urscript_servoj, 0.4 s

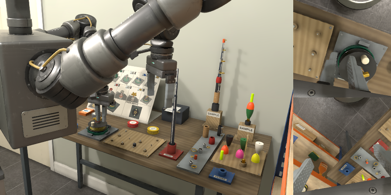R joints 142 43 -112 139 -72 36 -160, 354 -270 315, 0 0 -100, 26 97 0, 110. L joints 105 19 -117 130 -64 -3 -136, 388 149 91, 0 -1 -100, -46 89 -1, 20. Torso joints 703. Camera -159 -835 561, 60 73 -31, 78 -62 4
servoj([2.4859, 0.7483, -1.9537, 2.4245, -1.2497, 0.6324, -2.7998]) # right
rq_move(0) # right
servoj([1.8256, 0.3376, -2.0391, 2.2646, -1.1165, -0.0515, -2.3752]) # left
rq_move(208) # left
set_torso([0.703])

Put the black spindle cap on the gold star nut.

servoj([2.4819, 0.7502, -1.9552, 2.4276, -1.2479, 0.6268, -2.7984]) # right
servoj([1.7435, 0.0998, -2.0241, 1.9464, -1.1000, 0.0063, -2.3698]) # left
rq_move(197) # left
set_torso([0.704])
